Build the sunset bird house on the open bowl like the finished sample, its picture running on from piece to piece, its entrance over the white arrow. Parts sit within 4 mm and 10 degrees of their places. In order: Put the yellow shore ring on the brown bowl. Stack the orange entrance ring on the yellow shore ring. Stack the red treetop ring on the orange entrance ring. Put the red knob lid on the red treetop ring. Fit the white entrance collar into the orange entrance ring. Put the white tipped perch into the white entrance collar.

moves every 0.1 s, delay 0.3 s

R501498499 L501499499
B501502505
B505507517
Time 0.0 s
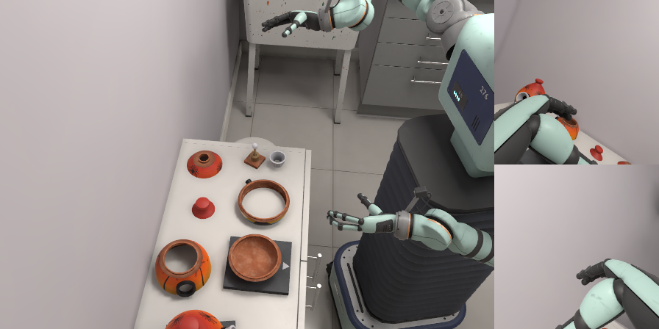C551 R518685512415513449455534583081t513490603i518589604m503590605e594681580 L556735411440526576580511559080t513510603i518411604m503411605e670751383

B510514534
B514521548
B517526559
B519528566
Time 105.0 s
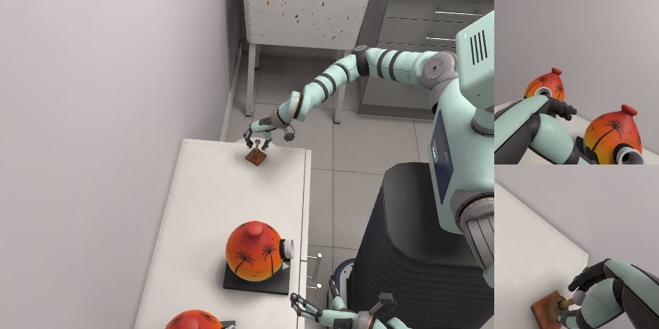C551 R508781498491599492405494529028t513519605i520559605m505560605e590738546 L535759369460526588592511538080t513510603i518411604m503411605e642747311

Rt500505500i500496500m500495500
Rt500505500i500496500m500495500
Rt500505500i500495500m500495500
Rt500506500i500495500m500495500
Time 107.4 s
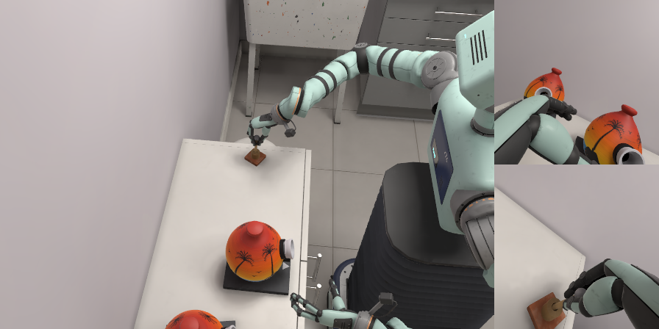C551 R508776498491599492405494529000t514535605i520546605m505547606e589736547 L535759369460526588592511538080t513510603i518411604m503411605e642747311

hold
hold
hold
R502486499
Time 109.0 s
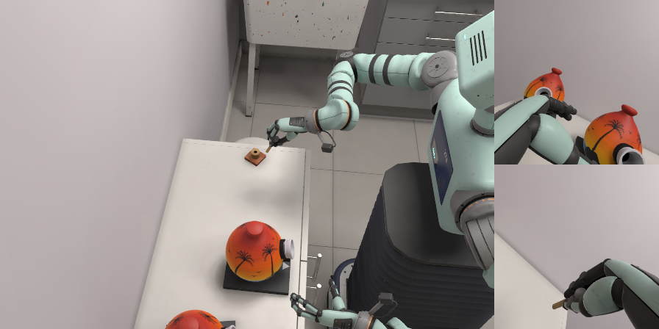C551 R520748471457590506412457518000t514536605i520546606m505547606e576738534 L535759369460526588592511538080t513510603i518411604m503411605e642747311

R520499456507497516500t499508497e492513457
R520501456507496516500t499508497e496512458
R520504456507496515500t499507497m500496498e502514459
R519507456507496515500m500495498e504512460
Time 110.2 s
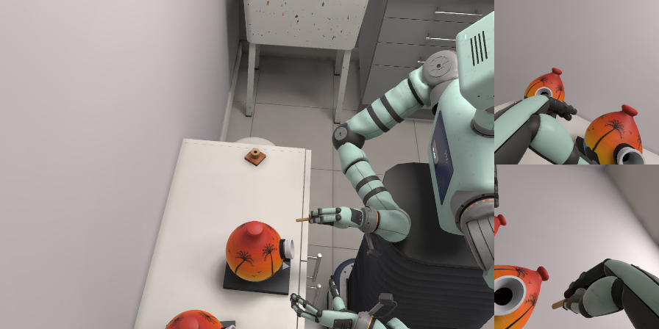C551 R541754411408534519463409483000t514536605i520546605m505547606e572755480 L535759369460526588592511538080t513510603i518411604m503411605e642747312

R499537492503498506500e526514488
R493527498e519510493
R490517501501499500500e510506497
R493508502
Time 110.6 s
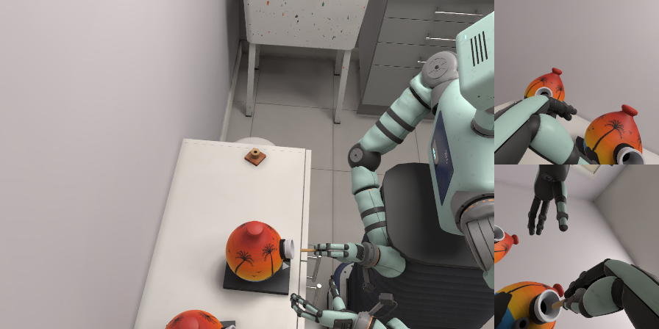C551 R543770399402512518483405473000t514536605i520546605m505547606e583762469 L536759369460526588592511538080t513510603i518411604m503411605e642748312

Rt499508497i499497499
Rt499506498i499498499m500496498
R501499502
hold
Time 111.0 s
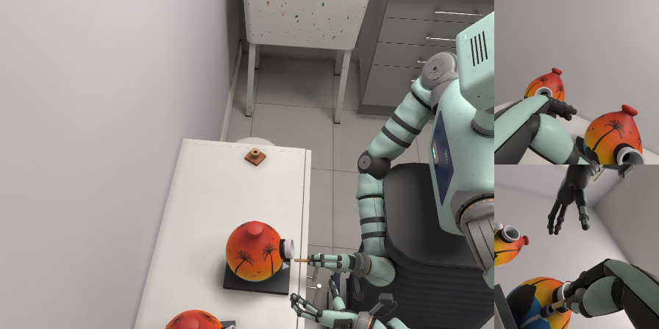C551 R540779398402509517486405471000t514536605i520546605m505547606e589765466 L535759369460526588592511538080t513510603i518411604m503411605e642748312

Rt499507498
hold
hold
hold
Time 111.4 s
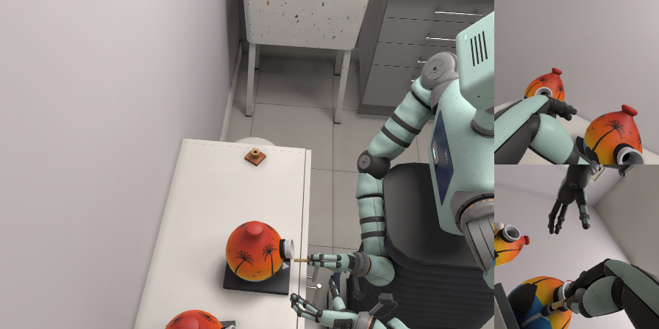C551 R540779399402510516486405471000t514536605i520546605m506547606e589765467 L535759369460526588592511538080t513510603i518411604m503411605e642748312

hold
R503498500
R505498500
R505498500
hold
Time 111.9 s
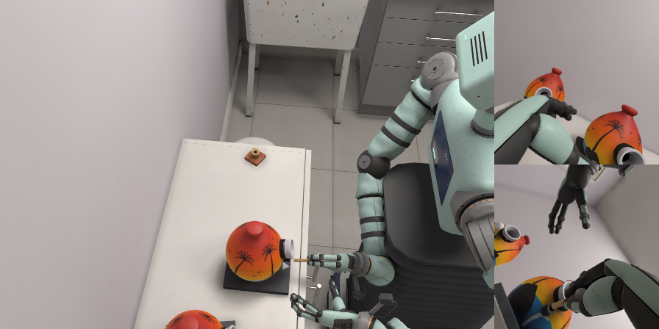C551 R540779399402510516486405471000t514536605i520547605m506547606e589765467 L535759369460526588592511538080t513510603i518411604m503411605e641748312

hold
hold
R501496501503501501500
R502495501507502502500
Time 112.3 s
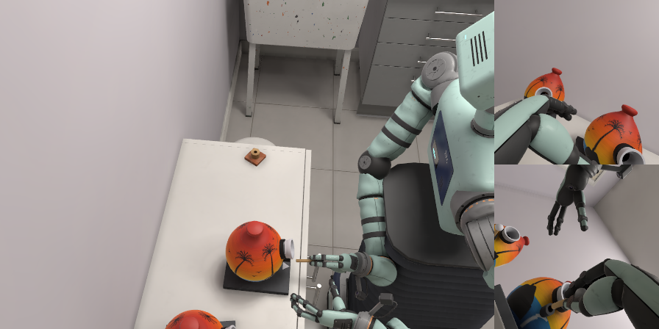C551 R541779398402510516486405471000t514536605i520547605m506547606e589766467 L535759369460526588592511538080t513510603i518411604m503411605e641748312

R503497501510502503500
R502500501511502503500e501501502
R497501501509502502500
R493501502505501501500
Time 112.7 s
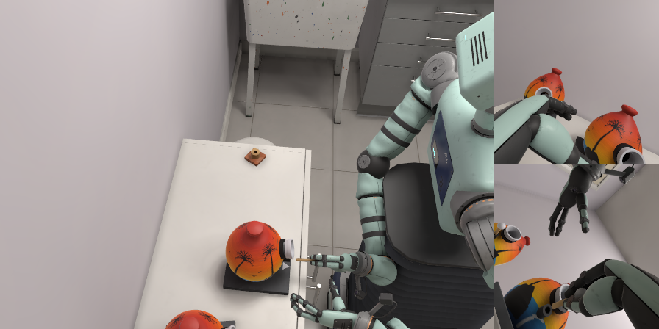C551 R541778398402507519487407465000t514536605i520547605m506547606e588765467 L535759369460526588592511538080t513510603i518411604m503411605e641748312

hold
R499499501
hold
hold
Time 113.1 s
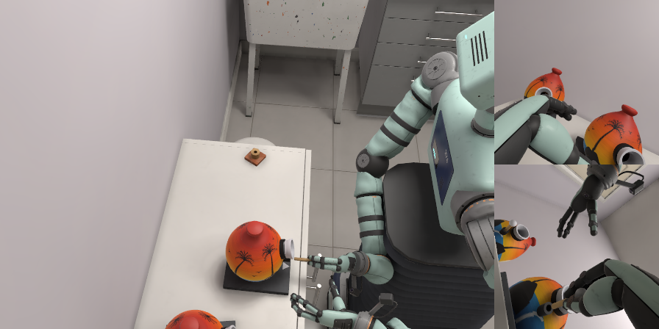C551 R540779399402502521488412455000t514536605i520547605m506547606e588765468 L536759369460526588592511538080t513510603i518411604m503411605e641747312

R501498501
R499498501e502502501
R497499501500500499500e503503503
R497499502e502502502
R496499502500499500500e501500501
R496499502e501500501
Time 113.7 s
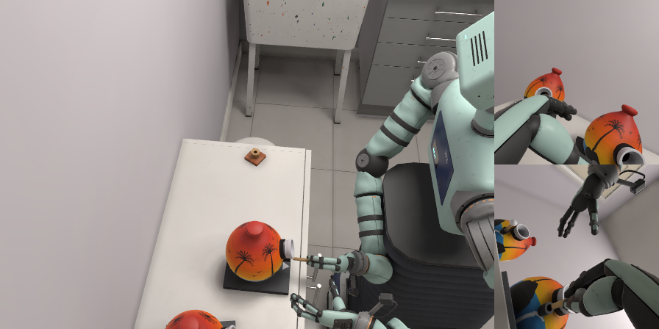C551 R539779399402502521488412455000t514536605i520547605m506547606e588765468 L535759369460526588592511538080t513510603i518411604m503411605e641747312

R495499502e502501500
R495499502e502502500
R496499501e501501499
R496499501
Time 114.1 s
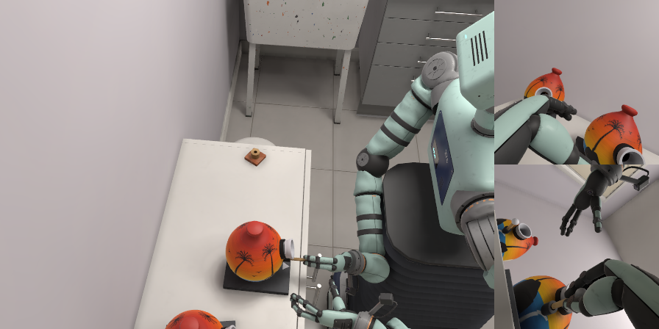C551 R537779399402503520488412455000t514536605i520547605m506547606e589766469 L535759369460526588592511538080t513510603i518411604m503411605e641747312

R496499502
hold
R500499501
hold
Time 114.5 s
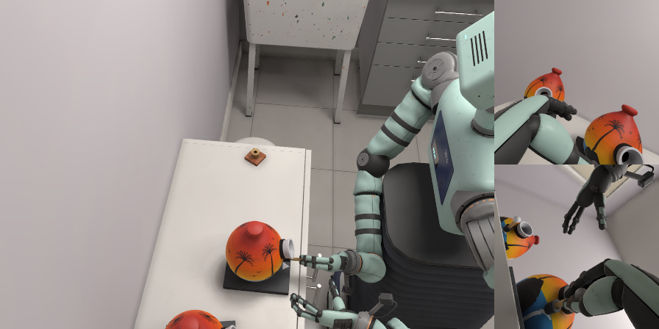C551 R534779399402503520488412455000t514536605i520547605m506547606e589766469 L535759369460526588592511538080t513510603i518411604m503411605e641747312

hold
hold
Rt499499499i500503500m500502499
Rt498485500i501514501m500513500
Rt498475500i501517501m500519500
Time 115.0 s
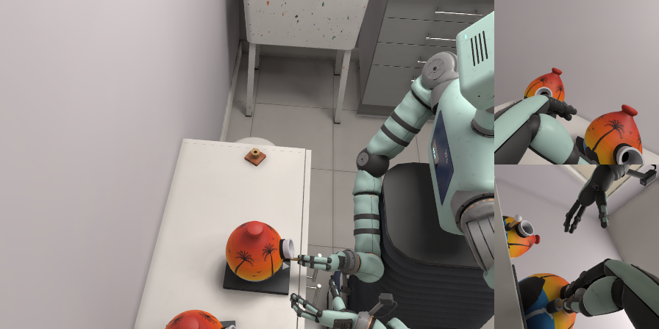C551 R534779400402503520488412455000t514536605i520547605m506547606e589766469 L535759369460526588592511538080t513510603i518411604m503411605e641747312

Rt499476500i500519500m500519500
Ri499512499
hold
hold
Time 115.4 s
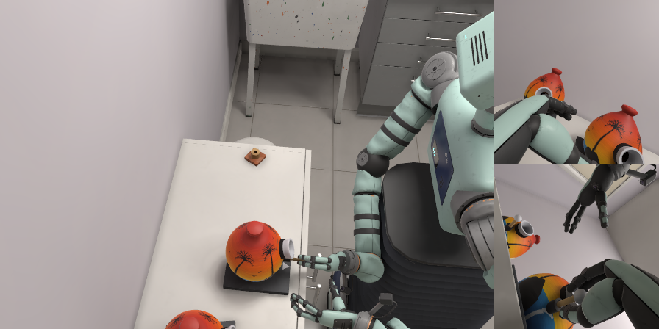C551 R534779400402503520488412455027t513520605i521560606m506561606e589766469 L535759369460526588592511538080t513510603i518411604m503411605e641747312

Rt500499500
hold
R502498501
R505498500
R509498499
R514498498
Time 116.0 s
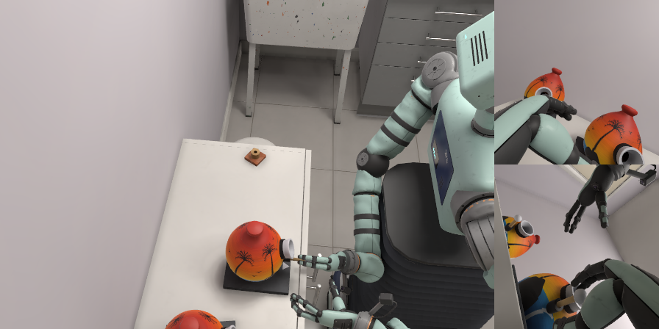C551 R534779400402503520488412455047t512509605i520569605m506569606e589766469 L535759369460526588592511538080t513510603i518411604m503411605e641747312

R518498498
R521495498
R521491500e511508504
R519480504e504506511
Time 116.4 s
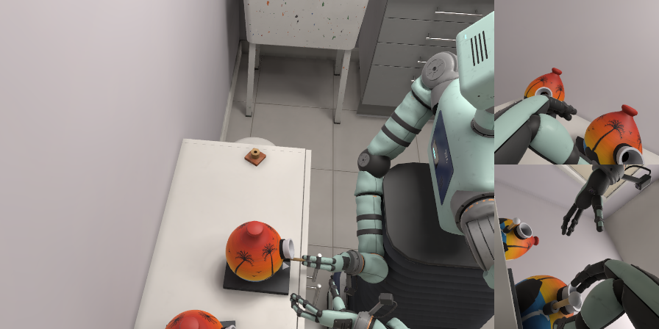C551 R537779399402503521488412454047t512509605i520569605m506569606e590767469 L535759369460526588592511538080t513510603i518411604m503411605e641747312

R515469507e493501515
R510459509e486496515
R507456510e484494513
R505463509e486493509
